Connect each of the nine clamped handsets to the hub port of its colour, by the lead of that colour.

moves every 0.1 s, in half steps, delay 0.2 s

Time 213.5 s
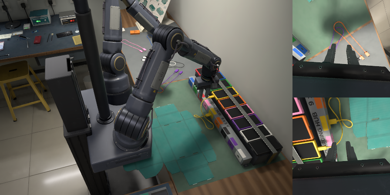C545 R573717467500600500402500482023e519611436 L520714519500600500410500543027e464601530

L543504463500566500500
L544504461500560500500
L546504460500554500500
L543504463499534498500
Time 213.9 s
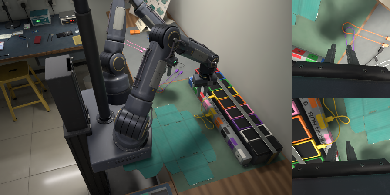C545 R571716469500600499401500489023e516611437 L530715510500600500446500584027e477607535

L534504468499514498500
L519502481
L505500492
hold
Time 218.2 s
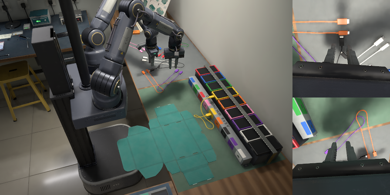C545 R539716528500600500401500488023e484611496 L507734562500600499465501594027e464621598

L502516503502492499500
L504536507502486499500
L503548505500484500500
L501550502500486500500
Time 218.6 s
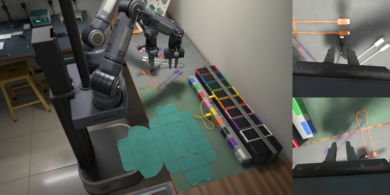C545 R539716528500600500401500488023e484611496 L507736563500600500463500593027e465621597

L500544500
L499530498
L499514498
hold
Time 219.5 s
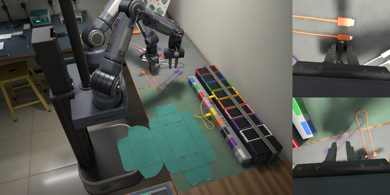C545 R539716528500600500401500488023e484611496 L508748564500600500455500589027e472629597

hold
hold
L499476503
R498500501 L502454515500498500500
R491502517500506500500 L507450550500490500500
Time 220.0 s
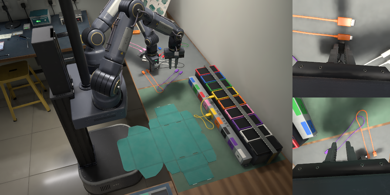C545 R539716528500600500401500488023e484611496 L508748564500600500455500589015e472629598

R483504538500510500500 L512458586500484500500
R474510565500514500500 L516466607500480500500
R467516585500518500500 L518470611502478499500
R461522598500522500500 L518472611502478499500
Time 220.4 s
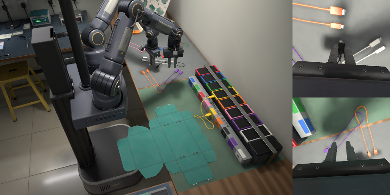C545 R537717532500600499400500492023e483612499 L510739574500600500449500586015e463624601

R460526601502526499500 L519472612500478500500
R460528601502530499500 L518476615500478500500e474520527
R463530597502530499500 L516480612502478499500e483526526
R466530591500530500500 L517488609503478501500
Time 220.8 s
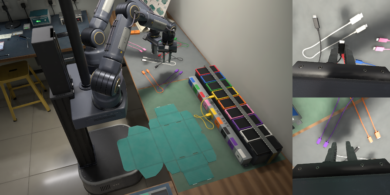C545 R530721552500600499400500508023e478621510 L514733598500600499436501577015e454624606

R469528580501528502500 L517498597503482501500
R477524556503522501500 L511514568500490500500
R484516535502514499500 L506524536
R493506516502508499500 L500518512
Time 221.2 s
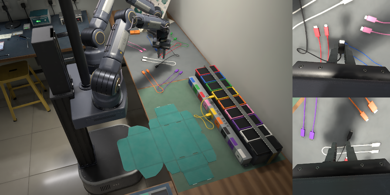C545 R523728571500600499404500529023e474635520 L517731621500600500425500567015e452630611

R498500504
L499498498
hold
R498500497
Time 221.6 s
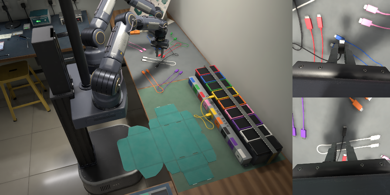C545 R521730576500600500407500536023e474639522 L518735626500600500424500566015e453634613

R494512494500508500500
R490526492500518500500
R488544488500526500500
R488552488500530500500
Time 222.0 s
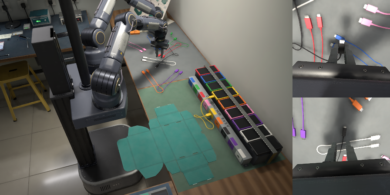C545 R520732576500600500408500539023e473640523 L518735626500600500425500566015e453634613

R490554492500524500500
R494552494
R496540498502504499500
R499528498
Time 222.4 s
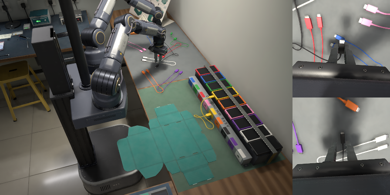C545 R519742575500600499416500554023e472644525 L518735626500600500425500566015e453634613

R498514497
hold
R499498498
R499498498500500500477
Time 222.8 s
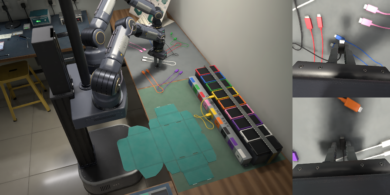C545 R518749574500600500417500556023e473647526 L518735626500600500425500566015e453634613

hold
hold
hold
hold
hold
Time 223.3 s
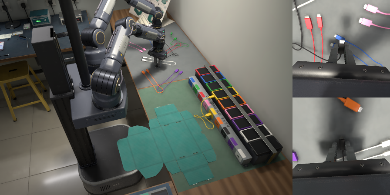C545 R518749574500600500417500556013e473648526 L518735626500600500425500566015e453634613

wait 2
R499478498500490500500
R499454498500478500500 L498494497
R499422498500464500500 L498474497
R498398497500454500500 L499450498
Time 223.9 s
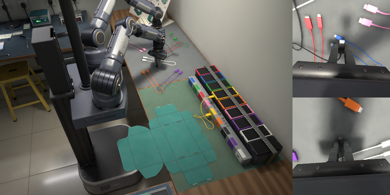C545 R518747574500600500416500554012e473647526 L518735626500600500425500566015e453634613

R498380497500448500500 L501418497
R498376497500446500500 L500396496500498500500
R499378498500446500500 L499386494500496500500
R500378496500450500500 L500384488500492500500
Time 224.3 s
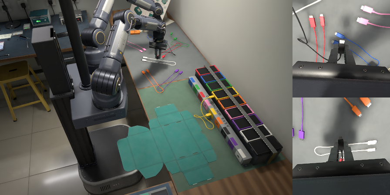C545 R518724575500600500402500521012e472631519 L518722626500600500424500566015e449626610

R504386476500470500500 L504394472500480500500
R509398453 L508406448501464502500
R516428418500502500500e487438452 L511434418501450502500
R522464393498504501500 L515464397500444500500
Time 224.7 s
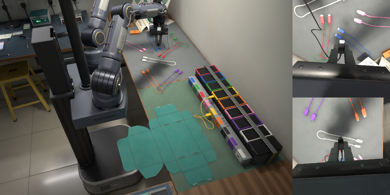C545 R519703573500600500400500493012e472622513 L519702623501600500420501560015e446618605

R525486382 L516484387500442500500
R525494380500494500500 L518492386500442500500
R525498380499472498500 L518496386500440500500
R524498378499452498500 L517496385500440500500
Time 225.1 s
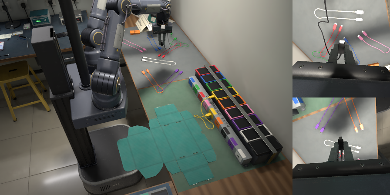C545 R524692550500600500400500493012e470606497 L522693601500600501402500520015e448609594

R526498377500442500500 L518496382500440500500e532492471
R525498380500440500500 L517498385500440500500
R525498380498438501500 L517500385500440500500
R526498377497438499500 L517498385500440500500
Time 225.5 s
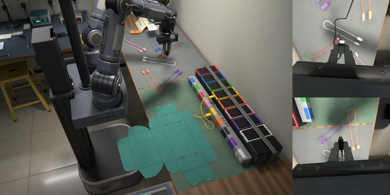C545 R530692524500600501408500460012e474597479 L526692577500600501403500477015e455607587

R526498377499440498500 L518498386500440500500
R524498378500440500500 L518498386499440498500
R524500378500440500500 L518498386499440498500
R525500380500440500500 L518498386500440500500
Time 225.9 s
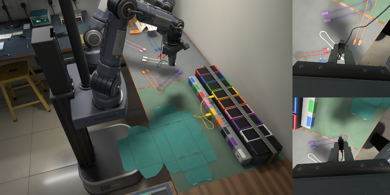C545 R535692502500600500431501428012e477593465 L530692555499600501419500442015e461606580

R525498380497438499500 L517500385500440500500
R525498380497438499500 L517500385500440500500
R526498377500438500500 L517498385499438498500
R525498380500440500500 L516498387499440498500
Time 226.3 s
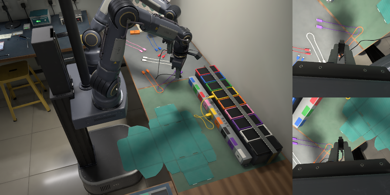C545 R540692476500600500469500405012e479592448 L534692531499600501451500413015e470606567

R525498380499442498500 L516498387499440498500
R524498385497450499500 L516500390500442500500e534524421
R522498386497464499500 L517498389500444500500
R521498396500480500500 L517498392499452498500
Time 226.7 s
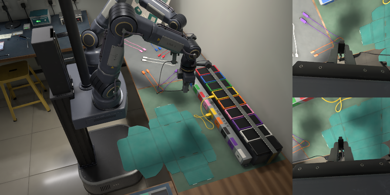C545 R546692450500600501512501401012e480593436 L538692507500600501493500400015e478608550

R516498418 L516498395499468498500
R510498447 L513500406499484498500
R503498475 L509500427
R499498494 L505498455
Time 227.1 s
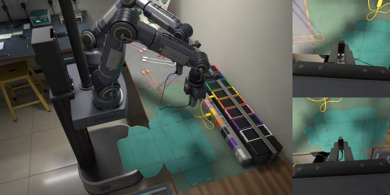C545 R551692428500600501529501404012e482595432 L542692484500600501526501404015e484615533

L502498480498500501500
hold
hold
R498498501 L497498502
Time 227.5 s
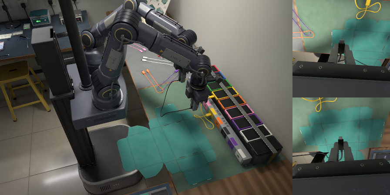C545 R551692425500600501529501404012e483595431 L544692472499600500529500404015e486620523

hold
hold
R498498504 L497498502
R496498505 L496498505
hold
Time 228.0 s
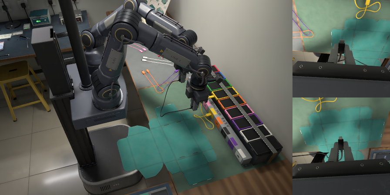C545 R552692425500600501529501404012e483596431 L544692472499600500529500404015e486620523

hold
hold
B500499500
B502493500
R498498501 B505483500
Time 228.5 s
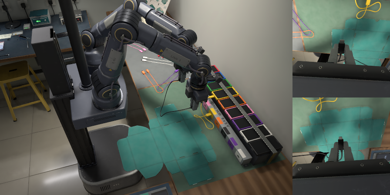C545 R551692425500600501529501404012e483595431 L543692472499600500529500404015e486620524

B509470499
B513458499
R498500497500498500500 B516448499
B518442499
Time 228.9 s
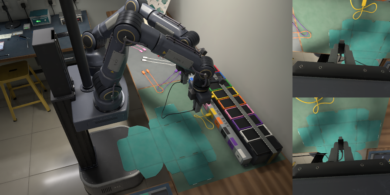C545 R556692418500600500529500404012e489596421 L548692465499600500529500404015e493620514

R497498499500500500500 B518438498
B518439498
B518441499
B517445499
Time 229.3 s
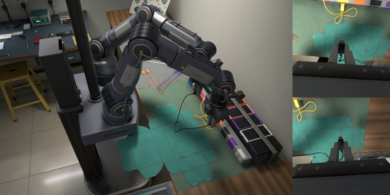C545 R569692398500600500529500404012e500595405 L561692445499600500529500404015e504620497

B514454499
B511464499
B508476499
B503489500
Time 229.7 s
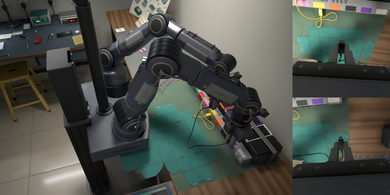C545 R582693377500600501529501404012e513595384 L574692424499600500528500404015e517620477

hold
hold
hold
hold
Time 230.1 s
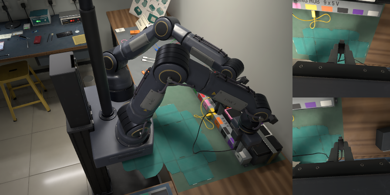C545 R585692372500600500529500404012e516595379 L577692419499600500528500404015e520619472

hold
R498498501
hold
hold
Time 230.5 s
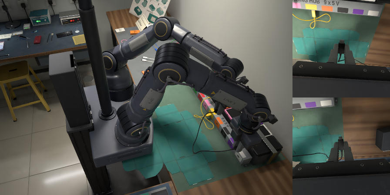C545 R585692372500600500529500404012e516595379 L577692419499600500528500404015e520620471

hold
hold
R505522504 L505524504
R514550508 L514554508
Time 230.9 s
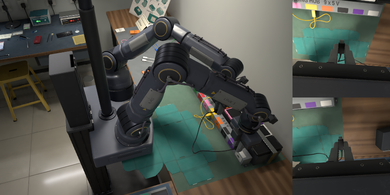C545 R585692372500600500529500404012e516595379 L577692419499600500528500404015e520620471

R522580510 L520590509
R521592508 L517612509499500498500
R513580506 L513624506
R508552505 L510624505
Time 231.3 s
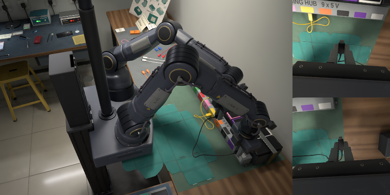C545 R589707373499600500529500404012e528600382 L581709421499600500528500404015e525627470

R501524502 L514622508501500497500
R498506501 L517610509
R497498502 L520580506
L521552508
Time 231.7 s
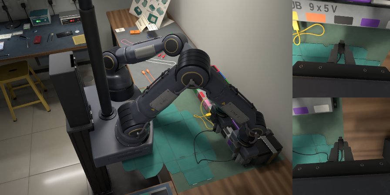C545 R591715374500600500529500404012e533603383 L584732421500600500528500404015e530636468

L514524508
hold
hold
hold
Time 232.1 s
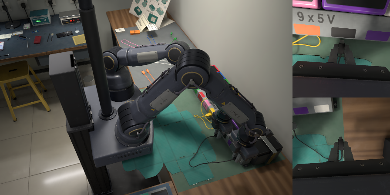C545 R591715374500600500529500404012e533603383 L588742423500600500528500404015e534646466

L505496501
L512496504
L513496506
L513496506
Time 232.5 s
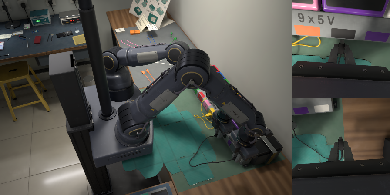C545 R590715374500600500529500404012e533603383 L589742423500600500528500404015e534647466

L513494506
L514494508
L520494509
L523494512
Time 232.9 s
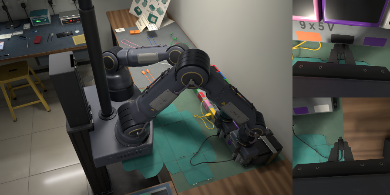C545 R590715374500600500529500404012e533603383 L591742424499600500528500404015e535649466

L522494510
hold
hold
hold
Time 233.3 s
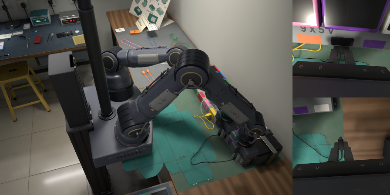C545 R590715374500600500528500404012e533603383 L592742424498600500528500404015e535652466

L505496504
L495498499
L492498498
hold
hold
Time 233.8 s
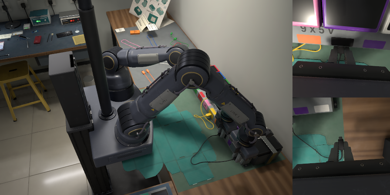C545 R591715374500600500529500404012e533603383 L592742424500600500528500404015e535649466

L493498500500500500511
hold
hold
hold
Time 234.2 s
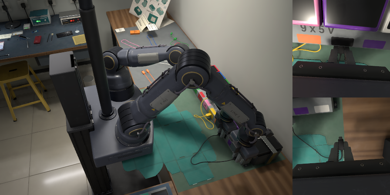C545 R591715374500600500529500404012e533603383 L592742424501600500528500404015e535649466

L496492500
L496472500
L487448498
L462424490e482438516
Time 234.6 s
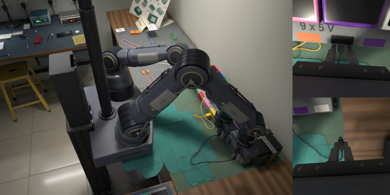C545 R590715374500600500529500404012e533603383 L592741424501600500528500404026e534647466

R500498504 L436414483e470420516
R512500516 L422412479499500503500e460416510
R529506532 L420422480e459426506
R547514551501500497500 L434448484
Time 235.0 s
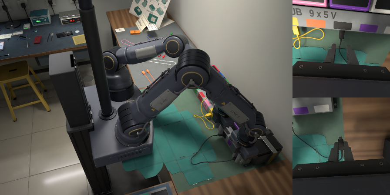C545 R591715374500600500528500404012e533603383 L585728421501600500528500404026e530636468

R557524564 L451474488
R557538559501500497500 L473490493
R551548546501500497500 L489496497
R539544526
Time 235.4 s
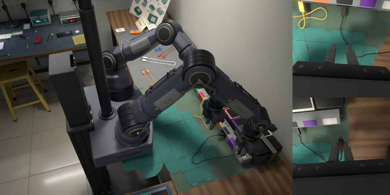C545 R600718383501600501528500404012e540608388 L571716418500600500528500404026e523624469

R524530513501500497500
R510514505
hold
hold
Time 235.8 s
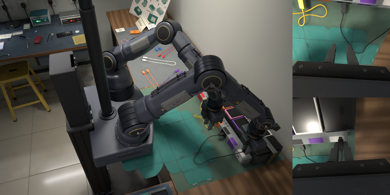C545 R609727390502600501528500404012e549616392 L570716417500600500528500404026e522623469

hold
hold
R504498502
R508498505
R510496505
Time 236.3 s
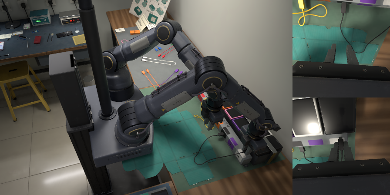C545 R609728390502600501529500404012e549617393 L570716417500600500528500404026e522623469

R510496505
hold
hold
hold
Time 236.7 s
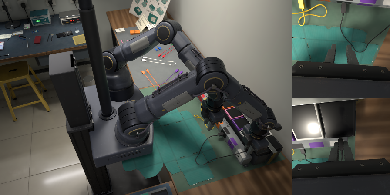C545 R611728391501600501528500404012e551618393 L570716417500600500528500404026e522623469

R508494505
R511494507
R516494507
R519494508
R519494508
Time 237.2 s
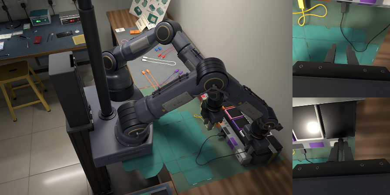C545 R612728391500600500528500404012e551619394 L570716417500600500528500404026e522623469

hold
hold
hold
R519492508500500493500
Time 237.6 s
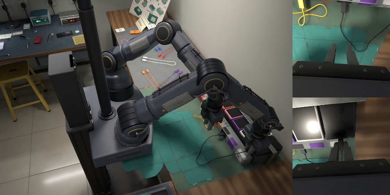C545 R612728391499600500528501404012e552620394 L570716417500600500528500404026e522623469

R520492509
R520492509
hold
hold
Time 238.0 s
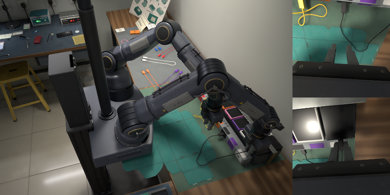C545 R613728391499600500528500404012e552620394 L570716417500600500528500404026e523623469

hold
R505494504
R494498501
R493498500
R491496501
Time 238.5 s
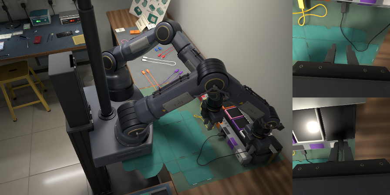C545 R613728391500600500528500404012e552620394 L570716417500600500528500404026e523623469

hold
hold
R496496500500500500500
hold
